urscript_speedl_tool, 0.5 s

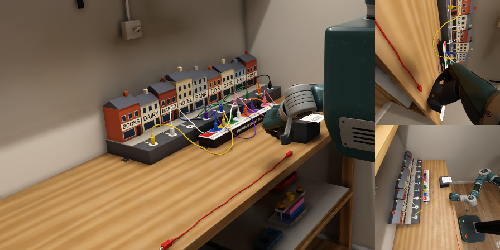R 252 470 1215, 41 73 55, -81 2 59, 13, tips 15 27 124, 15 66 126, 6 44 74, -10 40 66, -22 39 60. Base. Camera 550, -3 32 95, 100 8 0

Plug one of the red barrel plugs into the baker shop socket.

speedl(in_tool([0.011, -0.010, 0.022, 0.12, -0.03, 0.18]), a=5)
rq_move(221)
set_thumb([0.000, 0.000, 0.000])
set_index([0.000, 0.000, 0.000])
set_middle([0.000, 0.000, 0.000])
set_ring([0.000, 0.000, 0.000])
set_little([0.000, 0.000, 0.000])
set_base([0.000, 0.000, 0.000])
